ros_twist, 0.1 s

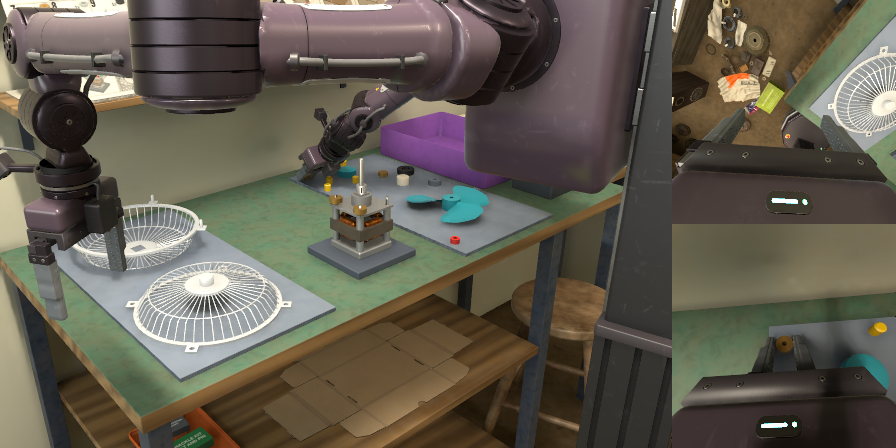R 765 -372 23, 73 -18 -66, -24 -97 0, 26. L 443 462 196, 0 0 -100, 33 -95 0, 110. Base. Camera -218 866 589, 54 -74 -41, -81 -58 -1

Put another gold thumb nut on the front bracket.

right_twist: {linear: {x: 0.000, y: 0.000, z: 0.000}, angular: {x: 0.00, y: 0.00, z: 0.00}}
right_gripper: {position: 0.000}
left_twist: {linear: {x: 0.000, y: 0.000, z: 0.000}, angular: {x: 0.00, y: 0.00, z: 0.00}}
left_gripper: {position: 0.110}
cmd_vel: {linear: {x: 0.000, y: 0.000}, angular: {z: 0.00}}
